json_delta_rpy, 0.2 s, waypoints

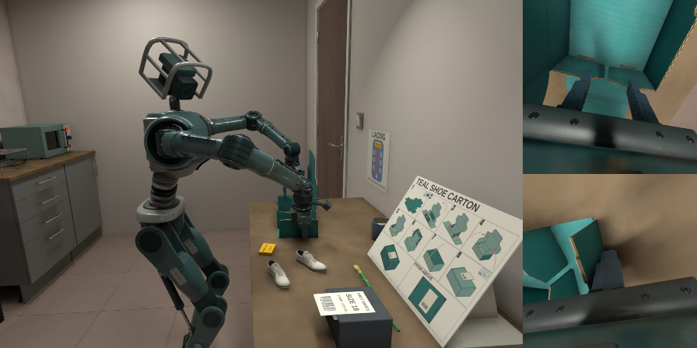R 503 -224 27, 11 31 -95, -6 -95 -31, 0. L 504 96 85, -1 -1 -100, -100 8 1, 54. Base. Camera 296 -1334 507, 5 97 -22, 100 -5 -3

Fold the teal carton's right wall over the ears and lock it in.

{"right": {"position": {"x": 1.6, "y": 6.3, "z": -14.7}, "rotation": {"roll": -4.0, "pitch": 1.6, "yaw": -0.6}}, "left": {"position": {"x": -0.2, "y": 2.0, "z": -14.1}, "rotation": {"roll": 0.2, "pitch": 0.0, "yaw": -0.1}}, "base": {"forward": 0.0, "left": 0.1, "turn_left": 0.0}}
